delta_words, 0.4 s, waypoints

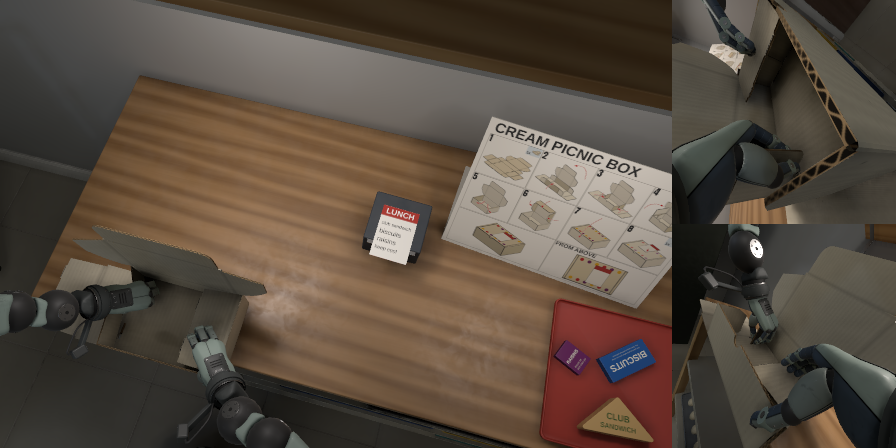R -253 1016 138, -38 91 16, -28 -28 92, 69, tips 14 0 105, 18 81 105, 3 81 106, -10 84 102. L -390 1076 266, -4 95 32, -98 2 -18, 0, tips 13 -32 104, 17 -41 104, 3 -41 103, -10 -41 101. Base. Camera 1952, 0 93 37, 100 0 0

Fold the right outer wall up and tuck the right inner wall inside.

R right 5 down 21 away 3 tipnear 17 cw 4 tipright 13 close 1t498500500i500500500m500500500r500497500 L left 5 down 18 tipnear 1 tipleft 1 open 1t506461473i499522487m501508495r501503499 B500500500
